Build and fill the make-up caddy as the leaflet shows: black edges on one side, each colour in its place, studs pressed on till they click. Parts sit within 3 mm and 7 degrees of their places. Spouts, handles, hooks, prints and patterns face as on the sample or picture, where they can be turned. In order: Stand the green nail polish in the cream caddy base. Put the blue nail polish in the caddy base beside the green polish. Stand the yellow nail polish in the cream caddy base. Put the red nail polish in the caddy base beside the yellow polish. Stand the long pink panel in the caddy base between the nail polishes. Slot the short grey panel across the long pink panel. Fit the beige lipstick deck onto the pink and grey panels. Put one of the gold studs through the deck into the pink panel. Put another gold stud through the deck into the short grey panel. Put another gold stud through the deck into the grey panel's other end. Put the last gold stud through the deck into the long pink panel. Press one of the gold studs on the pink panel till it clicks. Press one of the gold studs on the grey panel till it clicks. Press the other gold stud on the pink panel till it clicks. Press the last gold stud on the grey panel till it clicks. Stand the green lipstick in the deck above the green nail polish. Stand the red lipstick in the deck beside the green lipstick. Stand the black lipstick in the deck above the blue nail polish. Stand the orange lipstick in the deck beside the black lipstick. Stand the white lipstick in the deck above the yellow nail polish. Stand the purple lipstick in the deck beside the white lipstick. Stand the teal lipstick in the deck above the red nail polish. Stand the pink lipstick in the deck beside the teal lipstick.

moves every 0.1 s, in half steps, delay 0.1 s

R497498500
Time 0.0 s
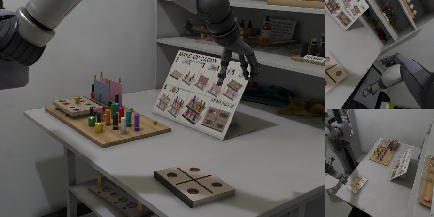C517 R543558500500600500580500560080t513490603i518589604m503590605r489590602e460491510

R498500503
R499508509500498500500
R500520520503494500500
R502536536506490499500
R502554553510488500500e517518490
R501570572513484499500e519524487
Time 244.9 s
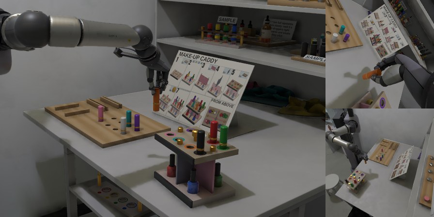C517 R497583560500600500562500579013t513526604i519551605m505552605r492536547e420531505

R561482374500530500500
R559486372500530500500
R557488372498530500500
R555492371498530498500
R553498371498530498500
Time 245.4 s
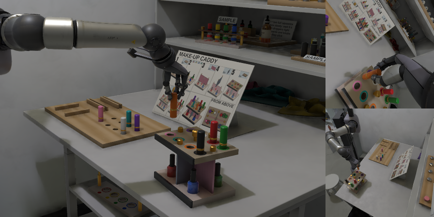C517 R510580534499600501576500564013t513526604i519551605m505552605r492536547e421533505

R548510379498528500500
R541528395498524500500
R529544424498518500500
R517550455
R507544478
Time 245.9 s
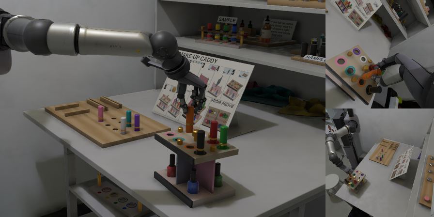C517 R518585512500600501586500551013t513526604i519551605m505552605r492536547e426537508

R502528494
R500514500
hold
hold
hold
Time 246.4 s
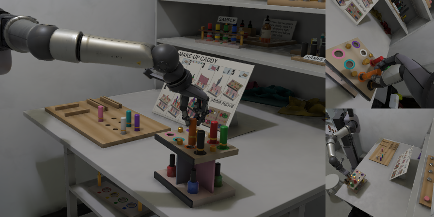C517 R519590510500600500587500550013t513526604i519551605m505552605r492536547e427539508

hold
hold
R498498504
R498498506
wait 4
R498502504502500498500
R494506504504500498500
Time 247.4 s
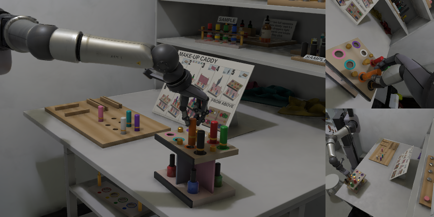C517 R519590511500600500587500550013t513526604i519551605m505552605r492536547e427539508

R492510503
R494512504
R498512504502500500500
R498512504
R500514504
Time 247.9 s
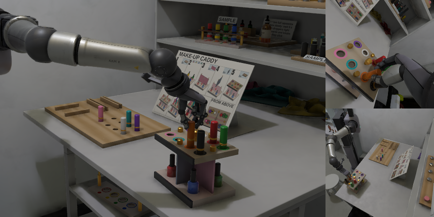C517 R518592511500600502587498550013t513526604i519551605m505552605r492536547e426540507

R498514502
Rt501512496i499492497
hold
R500500504
hold
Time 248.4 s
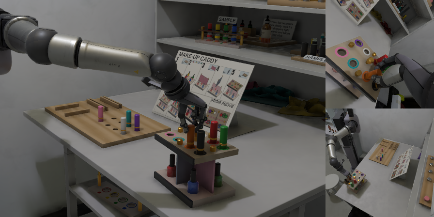C517 R518594511500600502587498550013t512526604i520551605m505552605r492536547e426541507

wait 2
Rt501508498i499495499m500496499
R498496502t500502500i500499500m500499500
Rt500499500i500501500m500501500
Rt500498500i500502500m500502500
Rt500497500i500504500m500504500
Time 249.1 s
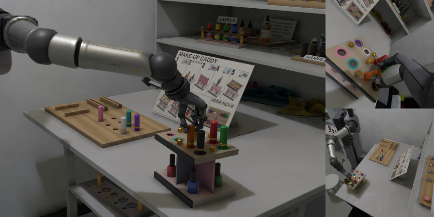C517 R518594511500600502587498550015t512524604i520552606m505553605r492536547e426541507

Rt500495500i500507500m500506500r500500501
Rr500499504
Rt501497500r500498505
Ri500502500r500498506
R500490504r500499505
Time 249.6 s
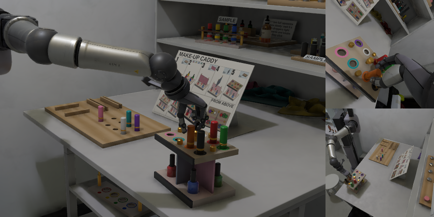C517 R518594511500600502587498550026t512520604i520558605m505559605r492535550e426541507

R500472504
R493458514500498500500t500498500i500502500m500503500
R484454529500492500500
R470462556498482500500t500498500i500502500e473486488
R456474585498472500500
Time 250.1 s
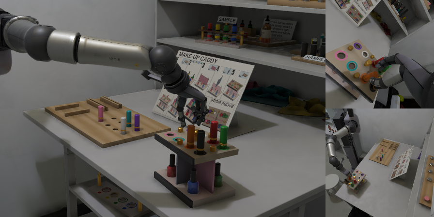C517 R517588513500600503586498552030t512518604i520561606m505562605r492534555e424538506

R444488611500466500500
R436498624500462500500
R433506630500460500500
R433510630500458500500
R433516630500458500500
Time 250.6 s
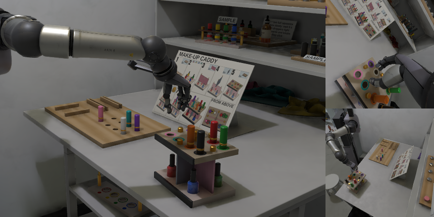C517 R506587535500600502571499571032t512517604i520561606m505562605r492534555e418536504

R433520630500458500500
R431522630500458500500e508508503
R431526630500458500500
R433528630500458500500
R433532628500460500500
